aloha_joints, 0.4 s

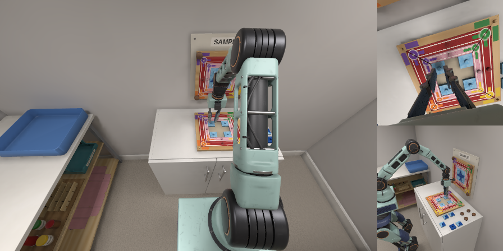R joints 4 47 1 90 -1 43 -3, 577 -31 862, 0 1 -100, 0 -100 -1, 24. Torso joints 378. Base. Camera -4 134 1509, 64 -1 -77, -2 -100 0
[0.076, 0.815, 0.022, 1.577, -0.014, 0.752, -0.050, 0.17, 0.378, 0.000, 0.000, 0.000]

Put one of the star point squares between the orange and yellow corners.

[0.219, 0.768, 0.025, 1.620, -0.017, 0.760, -0.188, 0.20, 0.378, 0.000, 0.000, 0.000]
